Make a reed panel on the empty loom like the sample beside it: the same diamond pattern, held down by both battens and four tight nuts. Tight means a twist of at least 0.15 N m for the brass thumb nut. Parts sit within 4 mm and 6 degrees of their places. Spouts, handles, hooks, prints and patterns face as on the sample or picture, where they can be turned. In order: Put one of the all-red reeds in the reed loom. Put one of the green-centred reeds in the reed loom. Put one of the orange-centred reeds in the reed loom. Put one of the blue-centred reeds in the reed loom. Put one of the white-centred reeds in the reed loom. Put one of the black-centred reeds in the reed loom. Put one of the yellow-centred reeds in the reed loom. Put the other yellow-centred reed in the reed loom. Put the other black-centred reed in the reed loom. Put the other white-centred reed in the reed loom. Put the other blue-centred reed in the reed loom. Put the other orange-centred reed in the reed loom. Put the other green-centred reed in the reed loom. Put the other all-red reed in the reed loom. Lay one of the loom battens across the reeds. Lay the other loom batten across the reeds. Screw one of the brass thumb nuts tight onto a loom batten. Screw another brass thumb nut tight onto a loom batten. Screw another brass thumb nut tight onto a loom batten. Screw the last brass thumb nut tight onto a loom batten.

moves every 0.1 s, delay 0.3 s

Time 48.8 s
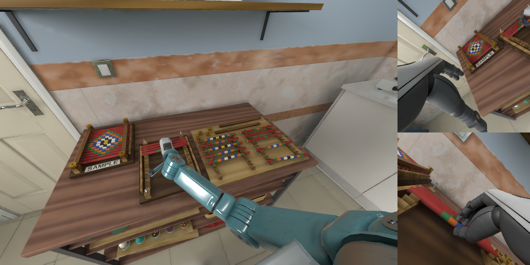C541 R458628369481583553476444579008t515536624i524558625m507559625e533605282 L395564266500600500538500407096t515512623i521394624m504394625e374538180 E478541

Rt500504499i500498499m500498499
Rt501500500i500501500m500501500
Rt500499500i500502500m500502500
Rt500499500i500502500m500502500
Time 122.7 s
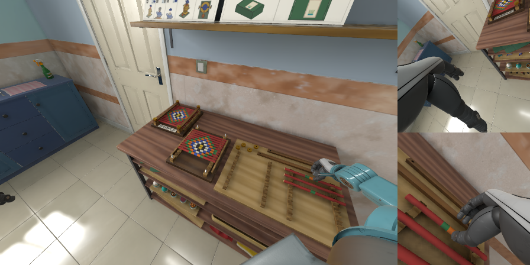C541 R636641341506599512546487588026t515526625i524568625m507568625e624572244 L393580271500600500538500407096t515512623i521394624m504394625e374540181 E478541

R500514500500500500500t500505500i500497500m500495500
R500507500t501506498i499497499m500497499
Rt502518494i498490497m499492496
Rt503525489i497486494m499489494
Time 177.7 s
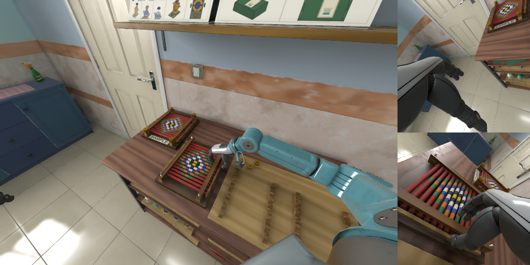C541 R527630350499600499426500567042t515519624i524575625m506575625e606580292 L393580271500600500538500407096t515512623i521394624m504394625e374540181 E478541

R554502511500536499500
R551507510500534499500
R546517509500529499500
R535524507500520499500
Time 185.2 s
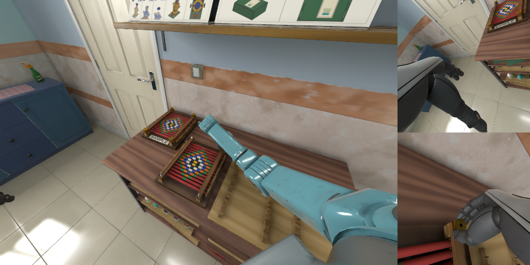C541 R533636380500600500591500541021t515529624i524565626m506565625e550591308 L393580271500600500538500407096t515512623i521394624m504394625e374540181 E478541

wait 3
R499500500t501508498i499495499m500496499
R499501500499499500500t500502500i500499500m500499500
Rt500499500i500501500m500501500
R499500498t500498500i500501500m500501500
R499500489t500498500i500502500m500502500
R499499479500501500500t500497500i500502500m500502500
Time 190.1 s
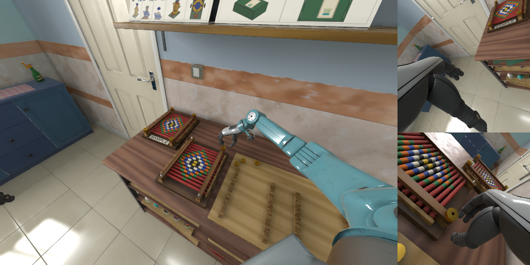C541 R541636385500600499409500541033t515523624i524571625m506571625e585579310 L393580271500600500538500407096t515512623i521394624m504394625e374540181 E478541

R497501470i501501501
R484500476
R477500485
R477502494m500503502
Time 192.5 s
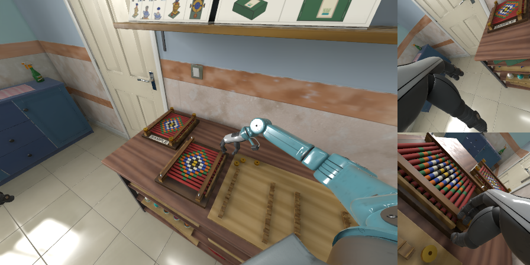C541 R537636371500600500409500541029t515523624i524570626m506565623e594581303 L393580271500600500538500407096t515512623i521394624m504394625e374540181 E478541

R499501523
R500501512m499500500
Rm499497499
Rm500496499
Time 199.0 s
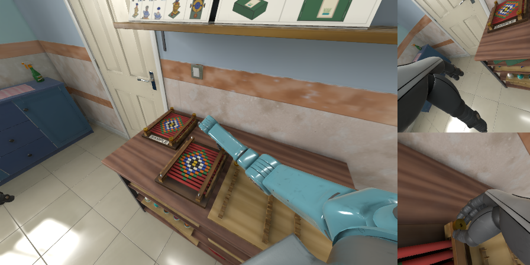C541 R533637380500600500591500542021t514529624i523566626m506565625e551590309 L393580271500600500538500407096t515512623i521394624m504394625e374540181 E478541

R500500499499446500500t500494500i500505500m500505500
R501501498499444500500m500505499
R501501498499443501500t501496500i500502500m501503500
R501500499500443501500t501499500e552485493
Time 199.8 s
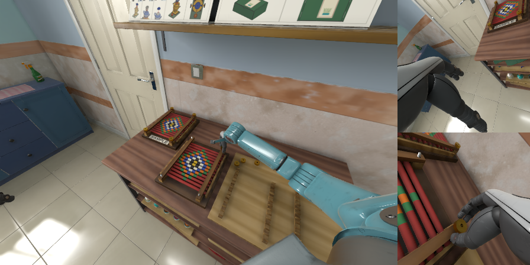C541 R533637380501600500482500598034t515522624i524571626m507572625e586589302 L393580271500600500538500407096t515512623i521394624m504394625e374540181 E478541

R502500502500456501500
R502500502499456501500
R500500502499456501500
R498498501500469501500
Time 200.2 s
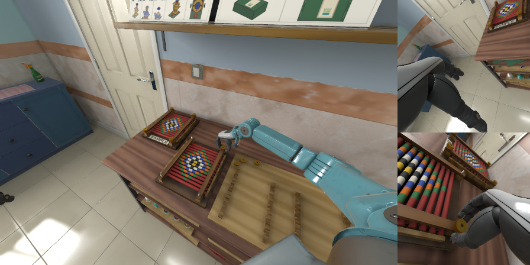C541 R534637380501600500424501565033t515522624i524571626m507571625e590581306 L393580271500600500538500407096t515512623i521394624m504394625e374540181 E478541

R498498500501486501500
hold
hold
R500501500
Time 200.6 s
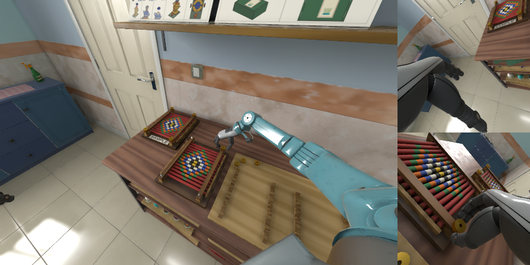C541 R533637380500600500404500526033t515522624i524571626m507571625e582578312 L393580271500600500538500407096t515512623i521394624m504394625e374540181 E478541

hold
Rt500501500i500497500m500498500
R500501500t500507500i500494500m500495500
R500501500500500499500t500510500m500495500
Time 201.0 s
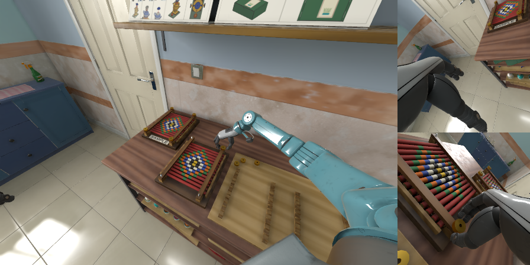C541 R533637380500600500404500526033t515522624i524571626m507571625e582579312 L393580271500600500538500407096t515512623i521394624m504394625e374540181 E478541

Rt500504500i500494500m500495500
R500500500500502500500t500498500i500499500m500495500
R500501500500512500500t501511497i499493498m500495498
R501501500500525499500t503527491i498487496m499489495
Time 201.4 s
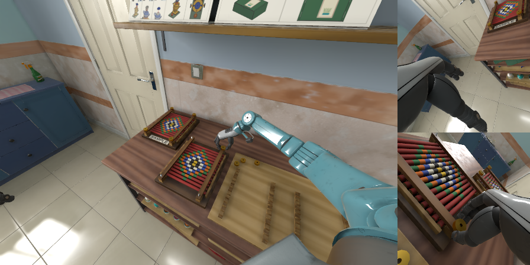C541 R533637380501600500404501526023t515527625i524566626m507566626e582578312 L393580271500600500538500407096t515512623i521394624m504394625e374540181 E478541

R501500499500533499500t505540482i497481492m499483491e524501487
R500500499500536500500t505535484i497482493m499484492
R500500500500537501500t505537483i497480492m499482492
R499500500500537501500
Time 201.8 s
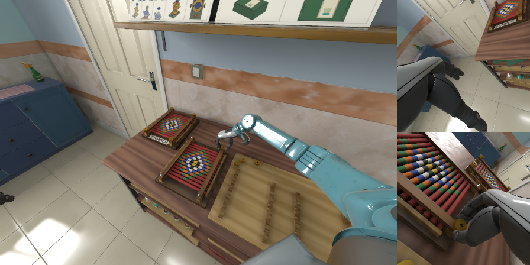C541 R533638380502600499416502554019t515530624i524564625m506564625e588579308 L393580271500600500538500407096t515512623i521394624m504394625e374540181 E478541

R499500500500536500500m499483492
R499499500501537500500t506534484i497481493m500484492
R500499500501537500500t506532486i497483494m500485493
R500499500500537500500t506531487
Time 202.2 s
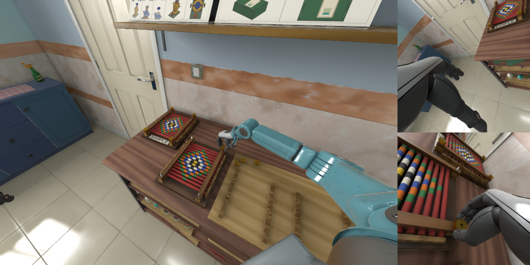C541 R533638380501600499453501588018t513530624i524564625m505564625e591582304 L393580271500600500538500407096t515512623i521394624m504394625e374540181 E478541

R499499500500537500500t506530487i497483494m500486493
R499500501500537500500t505529488i498483494m500486494
R499499500500537499500i498484494
R499499500500536499500
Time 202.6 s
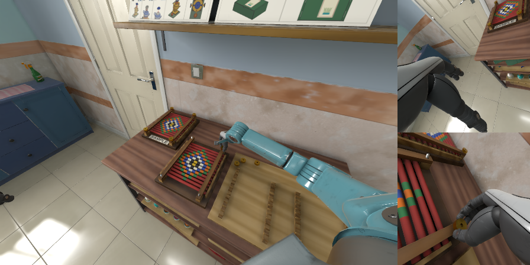C541 R533637380500600499504501600019t514530624i524564625m506565625e584588303 L393580271500600500538500407096t515512623i521394624m504394625e374540181 E478541

R499500501500536499500
R499499500500536500500t505528489
R499499500500529500500
R499499500500519499500
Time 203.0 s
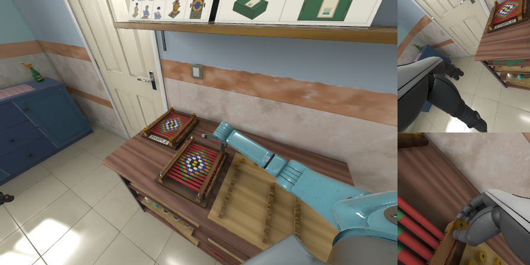C541 R533637380500600499553500584019t514530624i524564625m506565625e570592305 L393580271500600500538500407096t515512623i521394624m504394625e374540181 E478541

R499499500500513499500
R499499500500512500500t505526490i497485495m500487495
R499499500500512500500t505524491i497486495m500488495
R499499500500513500500t505521493i497488496m500489496
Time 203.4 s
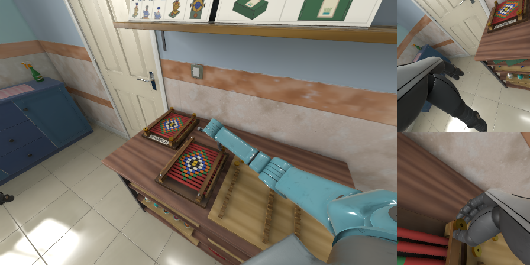C541 R533637380501600500578500563019t514530624i525564625m506565625e560591307 L393580271500600500538500407096t515512623i521394624m504394625e374540181 E478541

R499499500500520500500t505524491i497486495m499488494
R500500501500528500500t505528488i497484494m499486493
R499499501500523500500t506532486i497482493m499484492
R499499500t506535483i497480492m499483492
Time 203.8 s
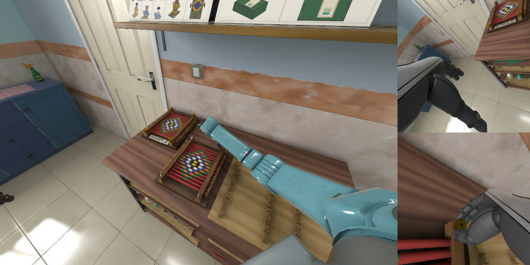C541 R533637380501600500589500545019t515530624i524564625m507565625e553589309 L393580271500600500538500407096t515512623i521394624m504394625e374540181 E478541

Rt506536483i497479492m499482492
Rt506535484i497480492m500483492
Rt505531487i498482493m500485493
hold
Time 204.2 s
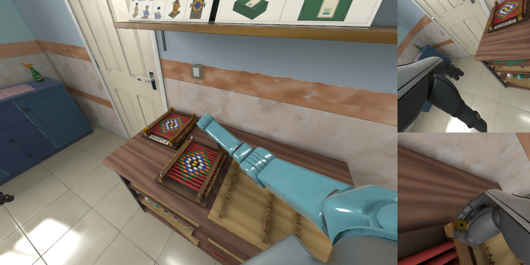C541 R533638380500600499597500526018t515531624i523564625m505564625e546585311 L393580271500600500538500407096t515512623i521394624m504394625e374540181 E478541

Rt504528488i498483494m500486494
R500498500t502512496i498493498m501494498
R500497500t500499500i499501500m501500500
Rt500499500i499501500m500501500
R499497500501498500500t500499500i499502500m500501500
R499498500501483500500t500499500i499502500m500502500e521508495
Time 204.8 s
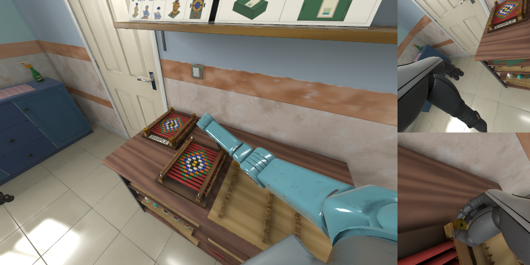C541 R533637380500600499597500526020t515530624i524565625m506565625e547586311 L393580271500600500538500407096t515512623i521394624m504394625e374540181 E478541

R500500500500464500500t500495500i500504500m500503499
R501501499499452500500t500494500i500505500m500505499
R501501498499449500500i500503499
R501500499500448501500i500501499m500501500
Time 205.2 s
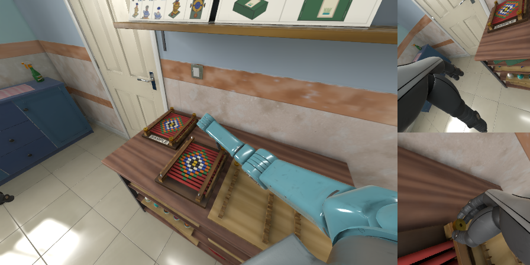C541 R533637380500600501591499541025t515528624i523568626m506569626e555589309 L393580271500600500538500407096t515512623i521394624m504394625e374540181 E478541

R501500499500448501500i500499500e554493490
R501500499500448501500
R501500500499448500500
R501500500500449501500
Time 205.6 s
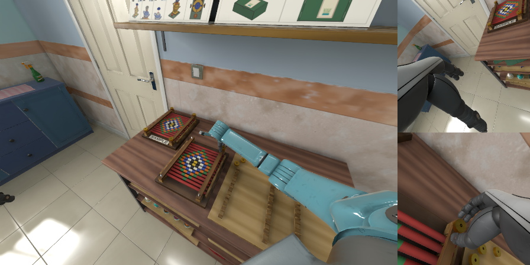C541 R533637380500600500540500592034t515522624i523571625m506572625e577591304 L393580271500600500538500407096t515512623i521394624m504394625e374540181 E478541

R502500501500450501500
R503500501499453501500e516476509
R503498503500456501500
R502499503500458501500
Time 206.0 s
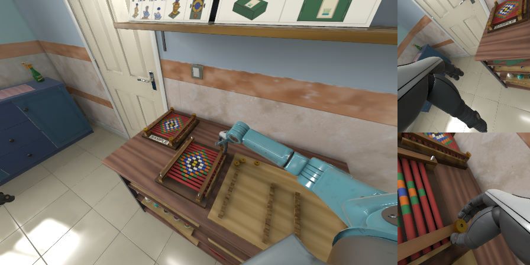C541 R533637379501600500467500594033t515522624i523571625m506571625e591583303 L393580271500600500538500407096t515512623i521394624m504394625e374540181 E478541

R501500503500458501500
R500499502500458501500
R499498501500470501500
hold
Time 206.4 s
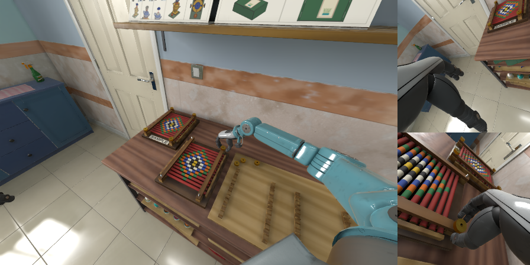C541 R534637380501600500418501557033t515522624i523571625m506571625e589578309 L393580271500600500538500407096t515512623i521394624m504394625e374540181 E478541

R500500500
hold
hold
R500501500500500499500t500503501i501496500m500496501
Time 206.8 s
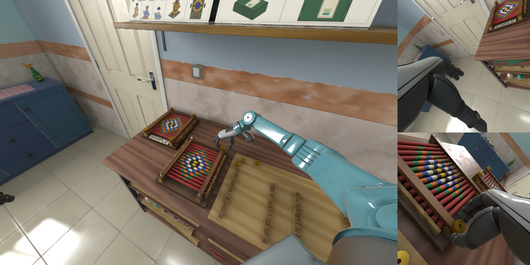C541 R533637380500600500403500526033t515522624i523571625m506571625e584577312 L393580271500600500538500407096t515512623i521394624m504394625e374540181 E478541

R500502500t500509501i501495500m500491501
Rt500510500i500495500m500495500
R500501500500503500500t500505500i500495500m500494500
R500501500500515499500t500501499i500499500m500498499
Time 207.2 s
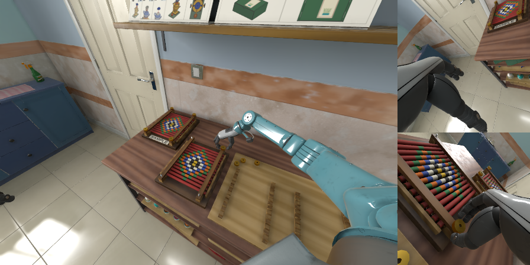C541 R533637380500600500403501526030t515523624i524569625m506569625e583577312 L393580271500600500538500407096t515512623i521394624m504394625e374540181 E478541

R500501500500527499500t501516495i499493498m500491496
R501501499500534500500t504531488i498487495m499485493
R500500499500536501500t506540481i497481493m499480490
R499500499500537500500
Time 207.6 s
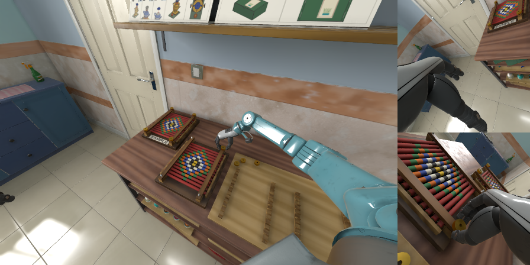C541 R533637380502600500408502539022t514527625i524565626m507565626e587577310 L393580271500600500538500407096t515512623i521394624m504394625e374540181 E478541

R499500499500537500500m499479491
R499500499500537500500m498479490
R499499500501537501500t507536483m497480490
R499499500501537500500t507533486i496484495m497482492
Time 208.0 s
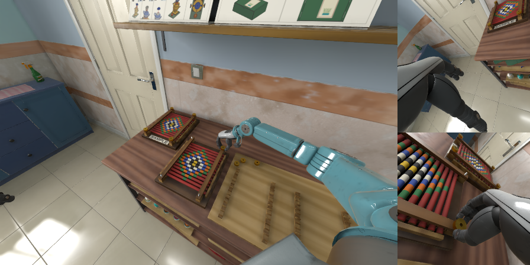C541 R533638380502600499439502579018t514531624i525564625m508565625e593579306 L393580271500600500538500407096t515512623i521394624m504394625e374540181 E478541

R499499500500537500500t507530488i497486495m498483493
R500500500500498500500t507527489i497487495m500484493
hold
hold
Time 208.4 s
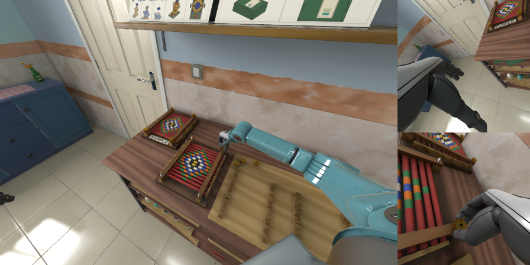C541 R533638380501600500486500599018t513531624i524564625m506565625e587585304 L393580271500600500538500407096t515512623i521394624m504394625e374540181 E478541

hold
hold
R499499500500512501500t503529488i497484495
R498499500500524501500t503531487m499484492
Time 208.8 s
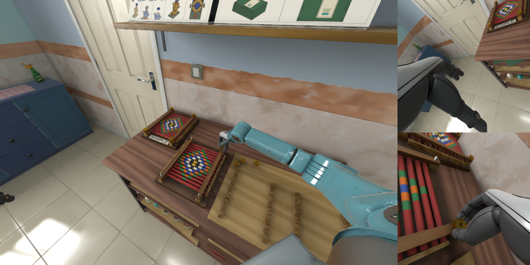C541 R533638380501600500478500598019t516531624i524565625m506564625e590583304 L393580271500600500538500407096t515512623i521394624m504394625e374540181 E478541

R498499500500529501500
R498499500500527500500
R499499501500518500500t508530488
R500498501500508500500
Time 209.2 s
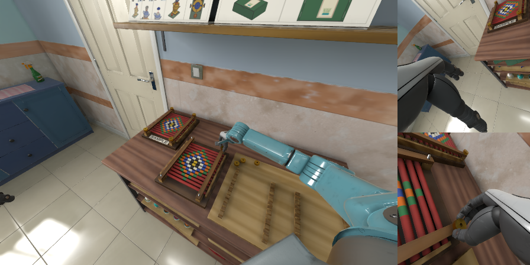C541 R533638380500600500499500600018t513531624i524564625m506565625e585586304 L393580271500600500538500407096t515512623i521394624m504394625e374540181 E478541

Rt511529488i498486495m500482492
R500499500
hold
R499499500500505500500t511528489i497487495m498483493
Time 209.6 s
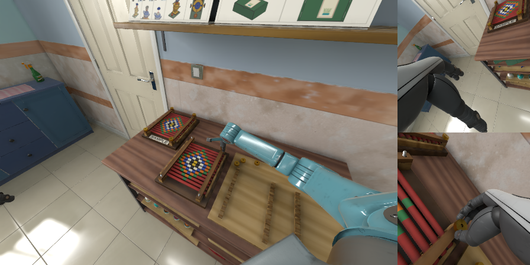C541 R533638380500600500519500598018t511531624i524563625m507565625e581588305 L393580271500600500538500407096t515512623i521394624m504394625e374540181 E478541

R499499500500512500500
R499499500500517500500t511527489e486502505
R500499500500519500500
R500499500500516500500t512529489
Rt512529488
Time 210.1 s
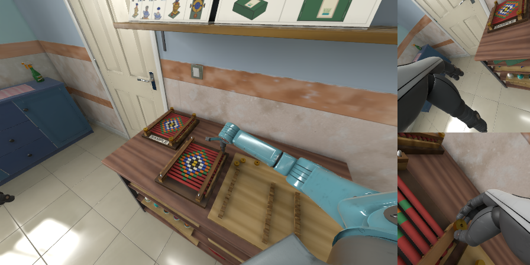C541 R533638380499600500529500596018t511531624i524563625m505565625e578589305 L393580271500600500538500407096t515512623i521394624m504394625e374540181 E478541

R500499500500503499500
hold
hold
hold
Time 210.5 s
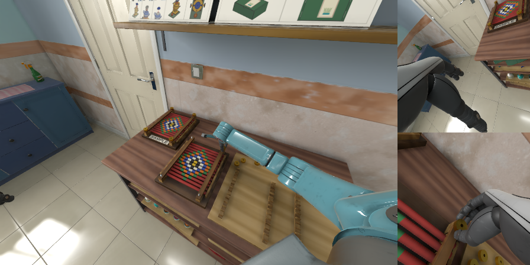C541 R533637380499600500545500589018t511531624i524563625m505565625e575589306 L393580271500600500538500407096t515512623i521394624m504394625e374540181 E478541

hold
R500498500t513529488i497486495
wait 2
Rt507515496i499493498m500491497
Rt500501500i501500500m500499500
R500498500500500500500t500499500i500501500m500501500
Rt501499500i500502500m500502500
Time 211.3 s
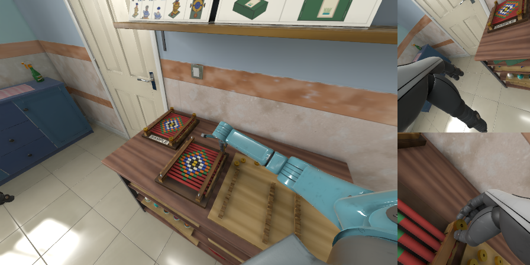C541 R533637380500600500545500589019t511530624i524563625m505566626e574589306 L393580271500600500538500407096t515512623i521394624m504394625e374540181 E478541

Rt501499500i499502500
Rt501498500i500503500m500502500
Rt502493500i500507500m500505500
Rt503494500i500505500m501504499
Rt503497500i500502500m501502499
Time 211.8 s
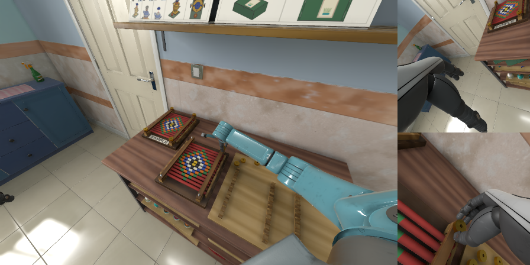C541 R533637380500600500545500590024t511527624i524566625m505568626e575589306 L393580271500600500538500407096t515512623i521394624m504394625e374540181 E478541

hold
hold
R500501499t501500500
Rt501500500
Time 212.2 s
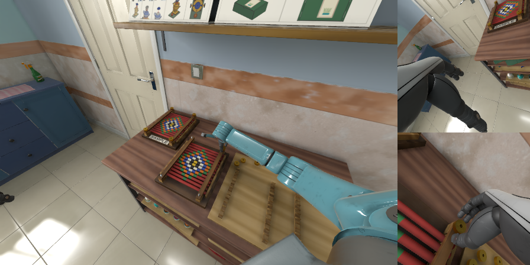C541 R533637380500600500545500589033t514522624i524571625m506571625e575589306 L393580271500600500538500407096t515512623i521394624m504394625e374540181 E478541

R500501500
hold
hold
hold
R500492499t500496500i500505500m500504500
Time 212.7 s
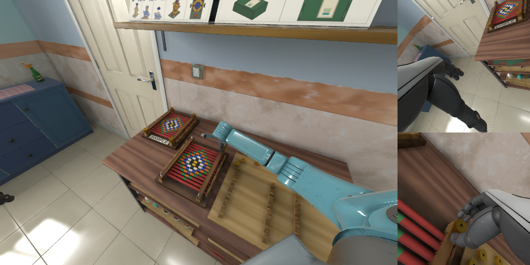C541 R533637380500600500545500589033t515522624i524570625m506571625e575589306 L393580271500600500538500407096t515512623i521394624m504394625e374540181 E478541

R504484498
R517481494500501500500
R532484489500503500500
R542491486500504500500
R546498484499503500500
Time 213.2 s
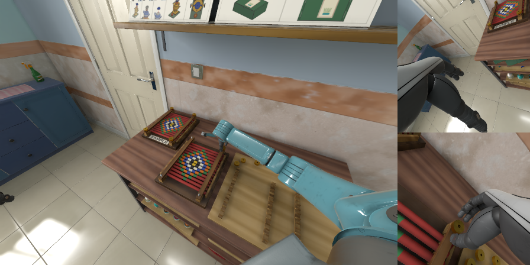C541 R534633379500600500545500589040t515519624i524575625m506575625e578588306 L393580271500600500538500407096t515512623i521394624m504394625e374540181 E478541

R548502483499503500500e542488480
R548502483500504500500
R548503483500504500500
R547505484500503500500
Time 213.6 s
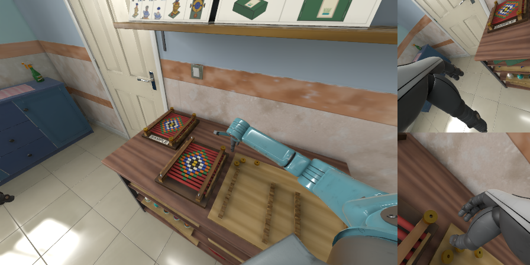C541 R551630373500600500549500587041t515519624i524575625m506575625e594585299 L393580271500600500538500407096t515512623i521394624m504394625e374540181 E478541

R542514486500503500500
R533523489
R520526493
R508521497
